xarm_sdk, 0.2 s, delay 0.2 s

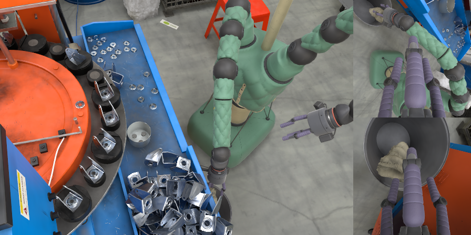R 610 283 521, 27 27 -92, 57 72 38, 62. L 444 371 1011, 43 -50 -75, 56 -50 66, 42. Camera 1125 430 1940, -40 -33 -85, -71 70 6
right.set_servo_cartesian([609.9, 282.9, 521.0, 157.6, 2.2, 140.7])
right.set_gripper_position(515)
left.set_servo_cartesian([443.7, 371.0, 1011.1, 138.9, 3.8, 44.9])
left.set_gripper_position(347)

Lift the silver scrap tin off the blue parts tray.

right.set_servo_cartesian([528.0, 216.4, 598.7, 169.1, -5.1, 134.9])
right.set_gripper_position(848)
left.set_servo_cartesian([447.7, 360.6, 1007.5, 138.6, 4.3, 44.9])
